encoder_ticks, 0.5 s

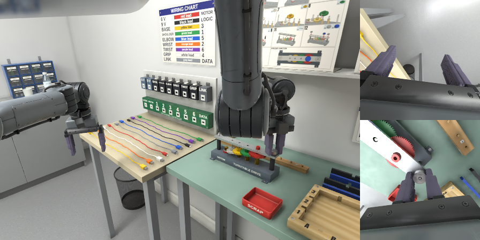R joints 4 5 31 85 71 -92 82, 315 -518 887, 0 -1 -100, -8 -100 1, 26. L joints 11 -4 -17 80 2 -91 16, 481 107 896, 0 0 -100, 0 100 0, 94. Torso joints 610. Base. Camera -295 -109 1261, 93 -15 -35, -18 -98 -5
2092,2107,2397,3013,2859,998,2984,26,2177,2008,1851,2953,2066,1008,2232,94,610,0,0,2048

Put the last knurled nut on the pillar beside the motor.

2083,2115,2386,3021,2852,985,3003,41,2177,2008,1851,2954,2066,1007,2232,94,609,0,0,2048
